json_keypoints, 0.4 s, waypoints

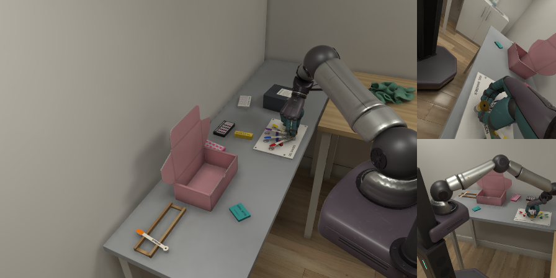R 508 -292 47, -3 0 -100, -18 98 1, 18, tips 15 29 124, 23 63 125, 6 61 125, -10 43 56, -22 42 51. Base. Camera -85 689 840, 60 -53 -59, -69 -72 -5
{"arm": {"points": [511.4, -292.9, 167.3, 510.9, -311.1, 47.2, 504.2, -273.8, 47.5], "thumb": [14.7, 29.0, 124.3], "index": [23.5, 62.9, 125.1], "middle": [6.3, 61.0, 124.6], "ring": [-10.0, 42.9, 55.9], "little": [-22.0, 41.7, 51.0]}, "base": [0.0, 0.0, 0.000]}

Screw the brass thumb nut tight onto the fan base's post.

{"arm": {"points": [508.4, -297.9, 167.2, 498.9, -301.5, 47.1, 516.2, -286.6, 47.5], "thumb": [18.3, 49.4, 117.3], "index": [21.6, 51.1, 120.9], "middle": [6.2, 54.6, 122.1], "ring": [-10.2, 42.6, 55.5], "little": [-21.2, 40.9, 51.7]}, "base": [0.1, 0.0, 0.000]}
